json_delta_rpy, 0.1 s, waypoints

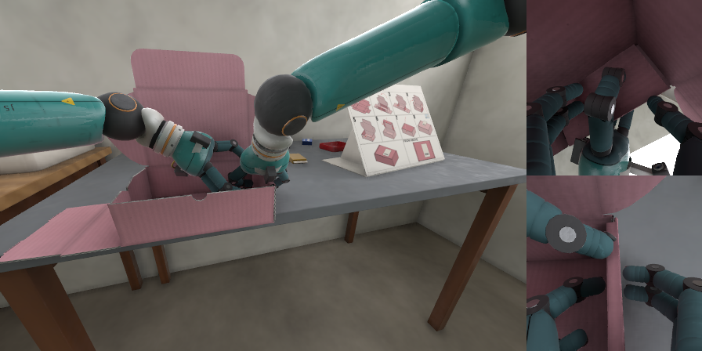R 584 -123 25, 67 -2 -74, -2 -100 0, 18, tips 0 -18 129, 12 17 130, -12 17 131. L 557 -97 59, 4 -85 -52, 80 -29 53, 74, tips 0 47 145, 12 -44 147, -12 -44 147. Base. Camera 188 -26 202, 90 -26 -35, -28 -96 0

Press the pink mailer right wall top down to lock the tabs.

{"right": {"position": {"x": 1.4, "y": 0.1, "z": -0.7}, "rotation": {"roll": 0.1, "pitch": -0.1, "yaw": -0.1}, "grip": 0.49, "thumb": {"thumb_x": 0.0, "thumb_y": -23.0, "thumb_z": 12.1}, "index": {"index_x": 0.0, "index_y": 26.3, "index_z": 15.2}, "middle": {"middle_x": 0.0, "middle_y": 26.0, "middle_z": 14.3}}, "left": {"position": {"x": -6.5, "y": 2.0, "z": 4.5}, "rotation": {"roll": 2.8, "pitch": 3.8, "yaw": 0.1}, "grip": 0.40, "thumb": {"thumb_x": 0.0, "thumb_y": -25.8, "thumb_z": -2.6}, "index": {"index_x": 0.0, "index_y": -4.9, "index_z": 0.0}, "middle": {"middle_x": 0.0, "middle_y": -3.9, "middle_z": 0.0}}, "base": {"forward": 0.2, "left": 0.0, "turn_left": 0.0}}
